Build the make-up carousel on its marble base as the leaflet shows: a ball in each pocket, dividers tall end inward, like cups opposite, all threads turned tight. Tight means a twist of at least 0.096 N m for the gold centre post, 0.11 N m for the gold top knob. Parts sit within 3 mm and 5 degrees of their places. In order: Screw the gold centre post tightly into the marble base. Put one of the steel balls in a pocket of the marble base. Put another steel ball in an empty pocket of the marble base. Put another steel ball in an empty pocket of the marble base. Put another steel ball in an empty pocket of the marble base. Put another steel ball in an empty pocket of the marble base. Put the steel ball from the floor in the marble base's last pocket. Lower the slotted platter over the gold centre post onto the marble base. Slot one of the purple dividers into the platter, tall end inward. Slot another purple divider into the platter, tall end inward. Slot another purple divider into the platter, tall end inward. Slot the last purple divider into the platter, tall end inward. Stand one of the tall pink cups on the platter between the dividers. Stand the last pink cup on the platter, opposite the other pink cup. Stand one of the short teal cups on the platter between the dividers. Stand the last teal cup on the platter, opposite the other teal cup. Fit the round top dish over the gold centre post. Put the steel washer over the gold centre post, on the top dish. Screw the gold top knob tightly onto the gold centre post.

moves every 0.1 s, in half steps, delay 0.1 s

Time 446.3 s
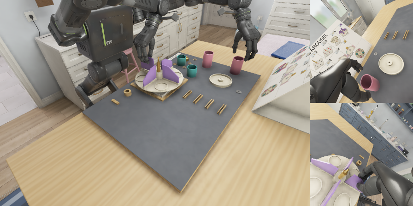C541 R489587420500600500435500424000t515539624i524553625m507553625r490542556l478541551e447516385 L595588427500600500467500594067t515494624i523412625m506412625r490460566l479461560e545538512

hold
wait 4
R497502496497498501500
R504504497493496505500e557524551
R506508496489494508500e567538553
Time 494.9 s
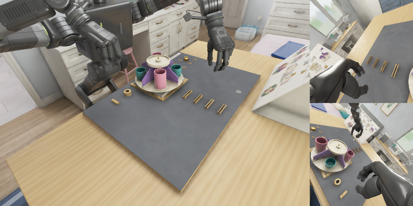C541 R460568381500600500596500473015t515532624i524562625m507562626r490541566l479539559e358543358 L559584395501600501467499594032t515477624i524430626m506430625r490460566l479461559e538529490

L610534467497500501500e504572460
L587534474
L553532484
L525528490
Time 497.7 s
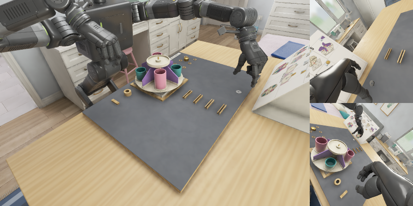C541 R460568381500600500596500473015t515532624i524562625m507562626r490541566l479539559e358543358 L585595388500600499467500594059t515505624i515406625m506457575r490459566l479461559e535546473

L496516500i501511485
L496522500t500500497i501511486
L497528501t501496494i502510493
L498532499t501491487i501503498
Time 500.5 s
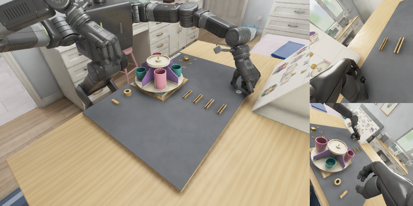C541 R460568381500600500596500473015t515532624i524562625m507562626r490541566l479539559e358543358 L585612388500600499467500594019t517476607i517429607m506456574r490460566l479461559e536555474

hold
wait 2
L496502500t501497500i500503500
Lt501495500i500505500
hold
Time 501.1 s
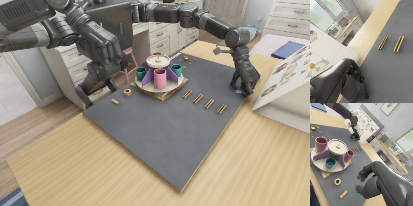C541 R460568381500600500596500473015t515532624i524562625m507562626r490541566l479539559e358543358 L585613388500600499467500594018t517476607i517429607m506456574r490460566l479461559e537556474

Li500505501
Li501505500
L496504500t500499500i501505500
Lt500498500i501505500
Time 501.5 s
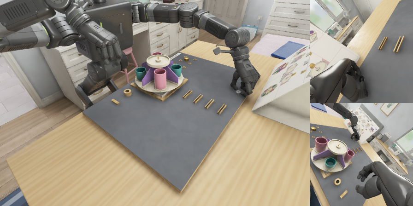C541 R460568381500600500596500473015t515532624i524562625m507562626r490541566l479539559e358543358 L585613388500600499467501594010t518471607i517435608m506457574r490460566l479461559e537556474

Lt500497500i500505500
Lt500496500i500505500
Lt500500499i500501500
Lt501498498i501503498m500500499r500500499l500500499
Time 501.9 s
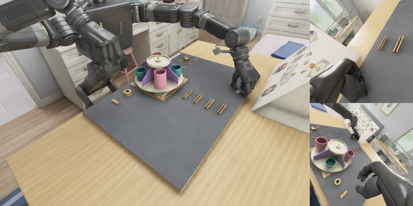C541 R460568381500600500596500473015t515532624i524562625m507562626r490541566l479539559e358543358 L585613388500600499467501594007t517470607i518439608m506457574r490460566l479461559e537556474

Lt501496497i501505497m500500497r500500497l500500497
hold
Lm500500497r500500497
Lm500500497r499500497l501499498
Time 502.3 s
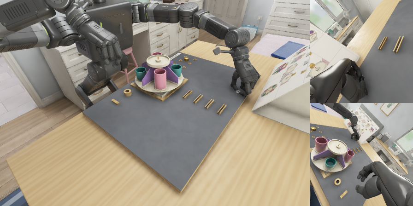C541 R460568381500600500596500473015t515532624i524562625m507562626r490541566l479539559e358543358 L585613388500600499467501594007t518470607i518439608m506457572r491460564l479461558e537556474

Lm500500497l501499498
Lm500500497r500500497l501499498
Lt499496498m500500497r500499497l500500498
L498502499t499495497i501507497m500500497l500500498
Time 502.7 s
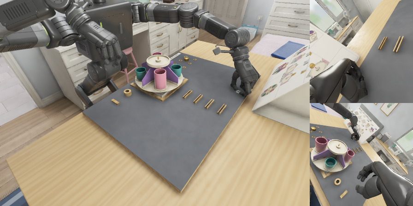C541 R460568381500600500596500473015t515532624i524562625m507562626r490541566l479539559e358543358 L585613388500600499467501594007t518469607i518438608m506457568r490460561l479460555e537556474

L498500499m500500497r500499497l500500498
L494492499m500500497l500499498
L486480502m500499498
L465464507r499499499
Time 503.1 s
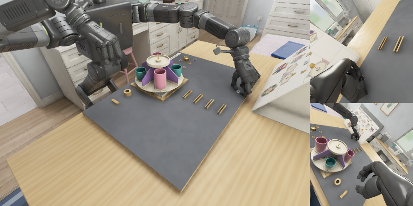C541 R460568381500600500596500473015t515532624i524562625m507562626r490541566l479539559e358543358 L585613388500600500467500594007t518469607i518438608m506456564r490459557l479460552e537556474

R495500497 L437452514
L407448521502500501500
L386448528e524428595
L375448532e516424588
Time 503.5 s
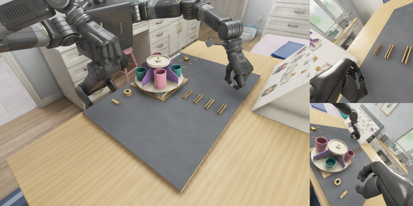C541 R460567381500600500596500473015t515532624i524562625m507562626r490541566l479539559e358543358 L575604391500600499467501594007t518469607i518438608m506456563r490458557l478459552e540546483

L370448532
L371448530
L370450529
L372448528502500501500e492444565
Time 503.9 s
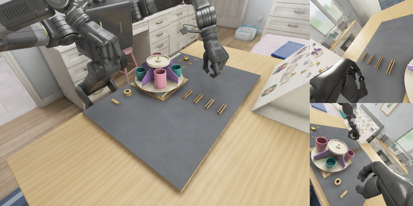C541 R460568381500600500596500473015t515532624i524562625m507562626r490541566l479539559e358542358 L551594397500600500467501594007t518469607i518438608m506456563r490458557l478459552e540531492

L371448530
L371446530
L372446528e485452553
L385456525e483456547
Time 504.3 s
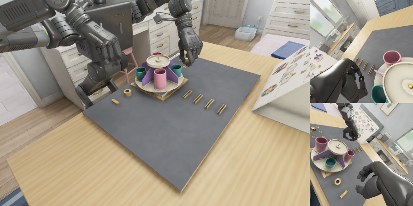C541 R460568381500600500596500473015t515532624i524562625m507562626r490541566l479539559e358543358 L526584404500600499467501594007t518469607i518438608m506456563r490458557l478459552e535518496

L400470522
L427490517
L455508509502500501500
L479516503
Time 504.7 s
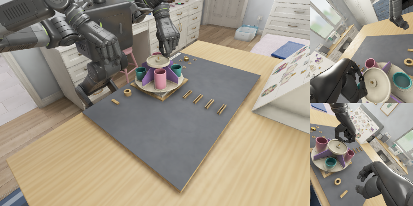C541 R459568381500600500596500473015t515532624i524562625m507562626r490541566l479539559e358543358 L508577409500600500467500594007t518469607i518438608m506456563r490458557l478459552e528509495

hold
hold
hold
hold
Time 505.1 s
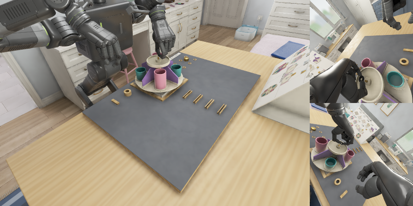C541 R460567381500600500596500473015t515532624i524562625m507562626r490541566l479539559e358543358 L504579410500600500466500594007t518469607i518438608m506456563r490458557l478459552e528509494

hold
L502502496
L503502495
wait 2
Li501508496m500499499r500499499l500499499
